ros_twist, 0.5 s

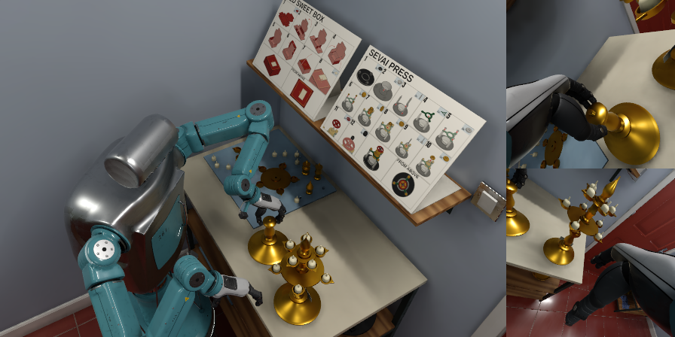R 461 -194 248, 0 0 -100, 90 43 0, 96, tips 15 -12 123, 21 106 124, 4 106 125. L 449 171 165, 0 1 -100, -85 -52 -1, 46, tips 16 -15 125, 24 -76 126, 6 -76 126. Base. Camera 697 -719 1347, -23 67 -71, 95 32 -1

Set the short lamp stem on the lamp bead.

right_twist: {linear: {x: 0.000, y: 0.000, z: 0.000}, angular: {x: 0.00, y: 0.00, z: 0.00}}
right_gripper: {position: 0.096}
right_thumb: {thumb_x: 0.000, thumb_y: 0.000, thumb_z: 0.000}
right_index: {index_x: 0.000, index_y: 0.000, index_z: 0.000}
right_middle: {middle_x: 0.000, middle_y: 0.000, middle_z: 0.000}
left_twist: {linear: {x: 0.007, y: 0.071, z: 0.115}, angular: {x: 0.00, y: 0.00, z: 0.19}}
left_gripper: {position: 0.057}
left_thumb: {thumb_x: 0.000, thumb_y: 0.008, thumb_z: 0.000}
left_index: {index_x: 0.000, index_y: -0.011, index_z: 0.000}
left_middle: {middle_x: 0.000, middle_y: -0.011, middle_z: 0.000}
cmd_vel: {linear: {x: 0.000, y: 0.000}, angular: {z: 0.000}}
